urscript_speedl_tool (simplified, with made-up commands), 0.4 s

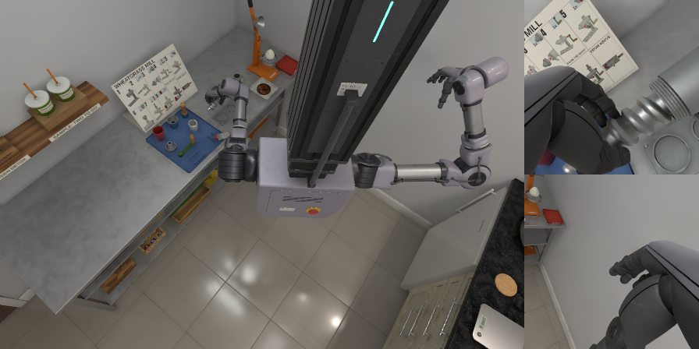R 678 798 772, 1 100 0, 2 0 100, 96, tips 15 -12 123, 26 105 124, 5 106 125, -16 106 122, -40 102 103. L -149 1300 1119, 1 100 1, 78 0 -63, 33, tips 15 -24 124, 23 -72 125, 5 -72 125, -13 -72 122, -32 -67 109. Base. Camera 1475, 6 88 46, 100 -7 0

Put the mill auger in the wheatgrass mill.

right: speedl(in_tool([0.000, 0.000, 0.000, 0.00, 0.00, 0.00]), a=5)
right: rq_move(0)
right: set_thumb([0.000, 0.000, 0.000])
right: set_index([0.000, 0.000, 0.000])
right: set_middle([0.000, 0.000, 0.000])
right: set_ring([0.000, 0.000, 0.000])
right: set_little([0.000, 0.000, 0.000])
left: speedl(in_tool([0.089, -0.001, 0.001, 0.00, 0.00, 0.00]), a=5)
left: rq_move(206)
left: set_thumb([0.000, 0.000, 0.000])
left: set_index([0.000, 0.000, 0.000])
left: set_middle([0.000, 0.000, 0.000])
left: set_ring([0.000, 0.000, 0.000])
left: set_little([0.000, 0.000, 0.000])
set_base([0.000, 0.000, 0.000])
